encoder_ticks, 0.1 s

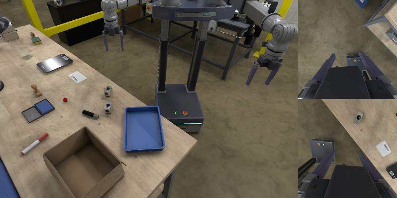R joints 42 78 71 0 -90 -42, 461 -534 1134, 0 0 -100, 0 -100 0, 80. L joints 0 155 187 0 -90 0, 793 169 1134, 0 0 -100, 0 -100 0, 80. Torso joints 883. Camera 1444 -356 1663, -72 2 -69, 2 100 0
2521,78,71,2048,1024,1576,80,2048,155,187,2048,1024,2048,80,883

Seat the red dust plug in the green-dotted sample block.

2521,78,71,2048,1024,1575,40,2048,155,187,2048,1024,2048,80,883
